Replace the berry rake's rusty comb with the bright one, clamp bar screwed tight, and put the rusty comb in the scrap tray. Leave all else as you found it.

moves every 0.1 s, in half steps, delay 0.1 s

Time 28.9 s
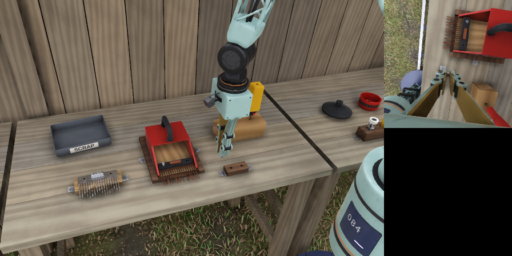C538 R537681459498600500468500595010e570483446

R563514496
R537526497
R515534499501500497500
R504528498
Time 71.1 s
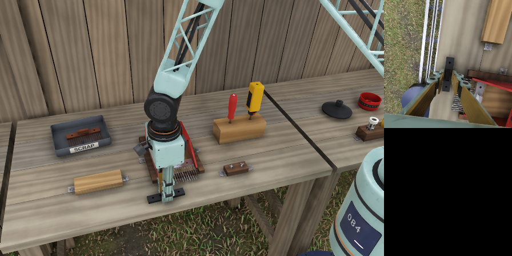C538 R486699426500600500466500594025e535507420

hold
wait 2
R499482498
R500460500
R502434504
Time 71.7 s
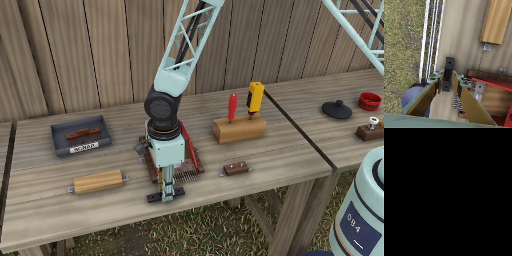C538 R486695426500600500466500594025e537504420

R506426511
R521442541
R533470573499502498500
R533492593499504498500
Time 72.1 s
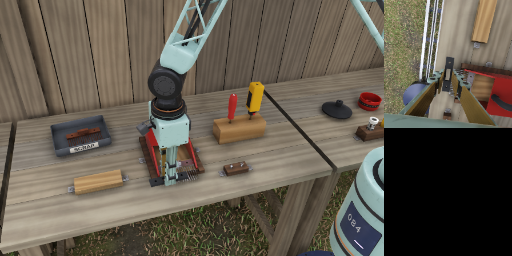C538 R491683434499600500467500594025e547495425

R521502597501504497500
R507510591
R495516577
R492524549
